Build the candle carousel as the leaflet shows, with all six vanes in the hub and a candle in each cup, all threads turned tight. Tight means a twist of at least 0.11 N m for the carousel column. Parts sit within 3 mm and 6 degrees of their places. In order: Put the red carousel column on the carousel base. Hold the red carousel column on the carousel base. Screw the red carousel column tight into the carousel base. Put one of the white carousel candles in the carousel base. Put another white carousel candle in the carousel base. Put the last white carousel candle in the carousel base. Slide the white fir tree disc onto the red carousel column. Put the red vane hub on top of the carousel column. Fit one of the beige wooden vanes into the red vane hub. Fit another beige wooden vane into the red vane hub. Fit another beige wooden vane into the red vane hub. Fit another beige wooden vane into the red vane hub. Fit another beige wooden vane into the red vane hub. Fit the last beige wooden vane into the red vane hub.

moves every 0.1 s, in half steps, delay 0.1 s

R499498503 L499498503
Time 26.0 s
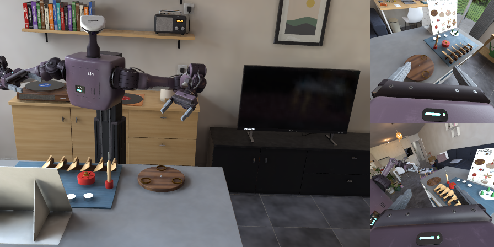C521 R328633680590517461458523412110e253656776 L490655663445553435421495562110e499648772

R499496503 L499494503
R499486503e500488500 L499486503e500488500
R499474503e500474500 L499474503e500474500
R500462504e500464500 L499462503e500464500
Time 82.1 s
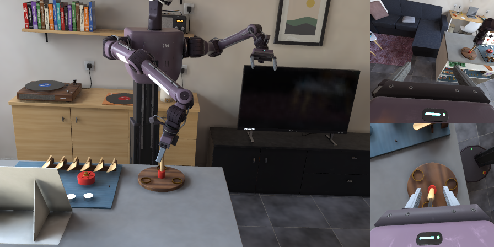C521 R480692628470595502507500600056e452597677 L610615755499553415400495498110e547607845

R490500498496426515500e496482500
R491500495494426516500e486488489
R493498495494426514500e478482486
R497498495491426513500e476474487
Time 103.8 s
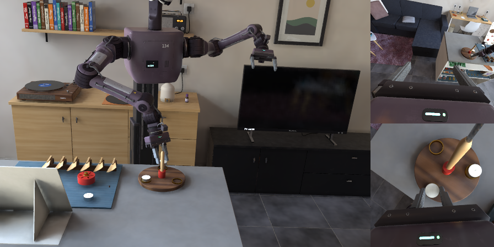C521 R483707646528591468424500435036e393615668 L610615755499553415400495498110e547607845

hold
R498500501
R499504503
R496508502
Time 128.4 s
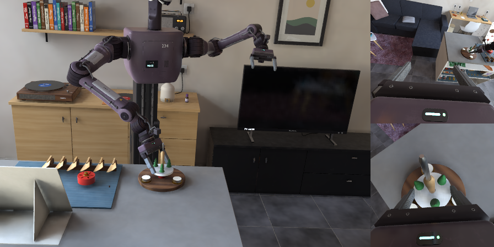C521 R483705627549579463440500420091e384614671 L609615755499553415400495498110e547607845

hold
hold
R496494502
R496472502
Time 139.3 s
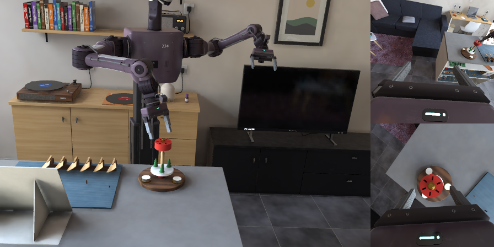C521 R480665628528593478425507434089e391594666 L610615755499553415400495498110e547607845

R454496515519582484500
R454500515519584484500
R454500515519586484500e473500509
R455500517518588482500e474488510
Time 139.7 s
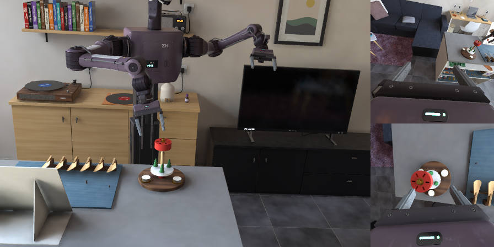C521 R470664631524594475403523494089e384596668 L609615755499553415400495498110e547607845

R455498517518588482500e474482510 Le500498500
R455500517517590481500e475486512
R454502515517590481500e477488511
R452510516517590481500e475492512 Le498494501
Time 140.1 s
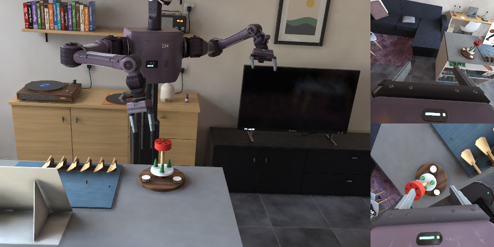C521 R461665635520594473426532559089e377593671 L609615755499553415400495498110e547607845

R454516515515590480500e474500515
R454524515513590480500
R455532517513590480500
R455542517510590480500
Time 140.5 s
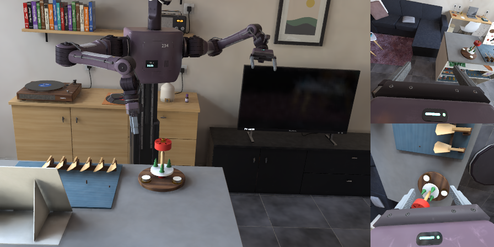C521 R451669638514595471487531594089e371594675 L609615755499553415400495498110e547606845

R455552517510590480500
R452558516510588480500
R452560516508586480500e481518516
R453560518507586481500
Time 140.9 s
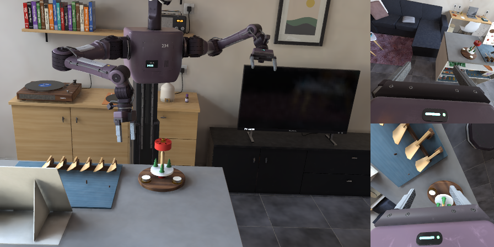C521 R441681641509595470554520581089e365600678 L609615755499553415400495498110e547606845

R455560517506586480500
R457558516504580480500
R460554515503574483500
R467544514503562488500
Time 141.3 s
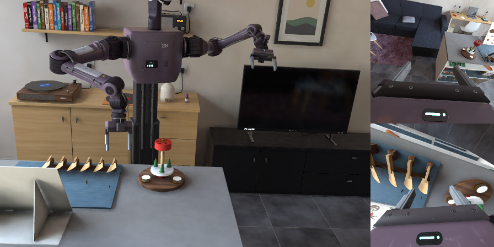C521 R432694645503595470594507533089e361604682 L609615755499553415400495498110e547606845

R474532510502544490500
R485518505501528493500
R493506503
hold
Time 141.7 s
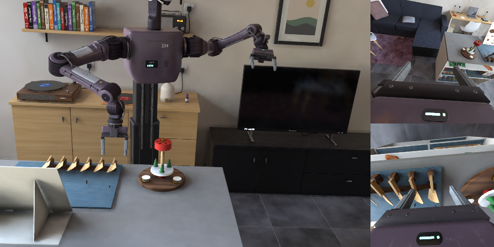C521 R427701646501596471600500503089e359607685 L609615755499553415400495498110e547606845

hold
R498500501500500500460
R496500502500500500460
R496498502500500500460
R498498501500500500460
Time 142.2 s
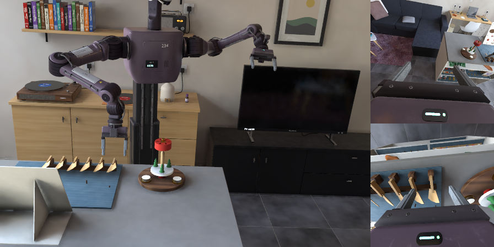C521 R427701646501596471600500503078e359607685 L609615755499553415400495498110e547606845

R498500501500500500460
R498500501500500500469
hold
hold
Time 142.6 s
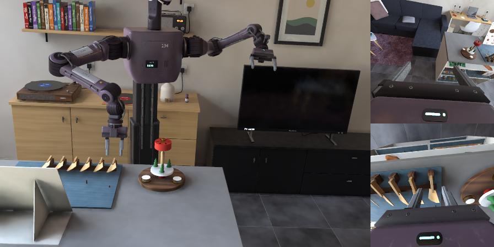C521 R427701646500596471600500503049e359607684 L609615755499553415400495498110e547606845

hold
hold
R498508501
R496524502
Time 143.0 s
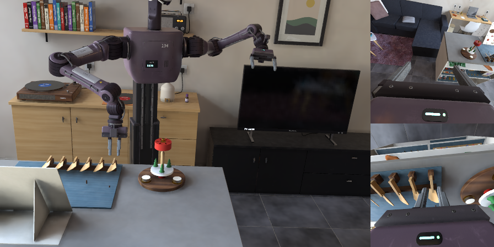C521 R427701646501596471600500503026e359607684 L609615755499553415400495498110e547606845

R496534502
R496534502
R498524501
R498510501
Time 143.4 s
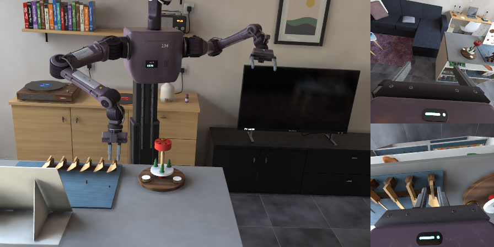C521 R427708646500596471600500503026e360610684 L609615755499553415400495498110e547606845

hold
hold
R496500502499500498474
R498500501
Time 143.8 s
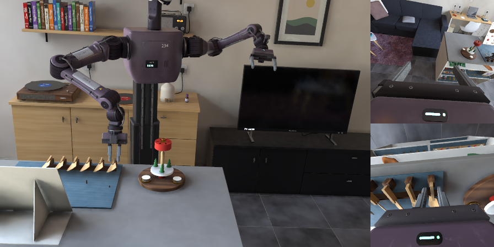C521 R427709646501596471600500503026e360610684 L609615755499553415400495498110e547606845

R498500501500500500500
R498498501
hold
hold
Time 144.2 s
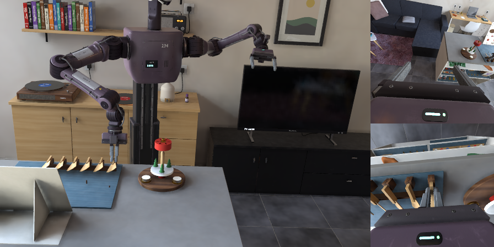C521 R427709646501596471600500503007e360610684 L609615755499553415400495498110e547606845

hold
hold
R496486502
R496464502
R503444496500498500500
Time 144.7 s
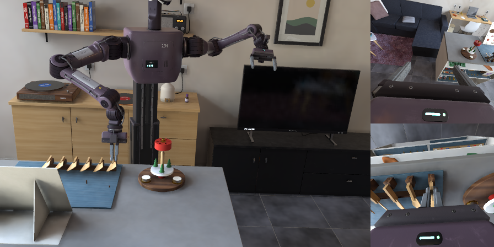C521 R427706646501596471600500503007e360610684 L609615755499553415400495498110e547606845

R514432489500496500500
R526424476500492500500
R540416463501488502500
R549412454501486502500e543472461
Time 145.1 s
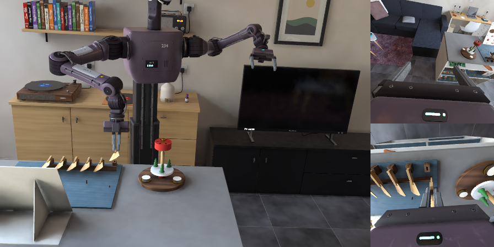C521 R431691642503596471600500508007e360606683 L609615755499553415400495498110e547606845

R553410452500486500500e545452460
R555410453500486500500e549434463 Le502502499
R559414456500484500500e555422467
R569422458500482500500e565426469
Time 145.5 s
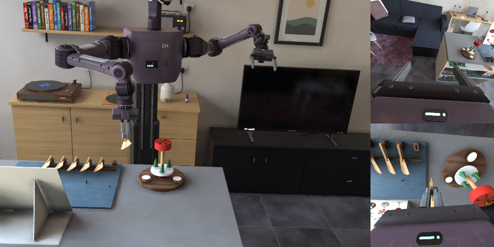C521 R444671631505596472598500519007e370596675 L609615755499553415400495498110e547607845

R581434461500480500500e579434471
R593452466498478501500e587450473
R604472472497476499500
R608492479499476498500
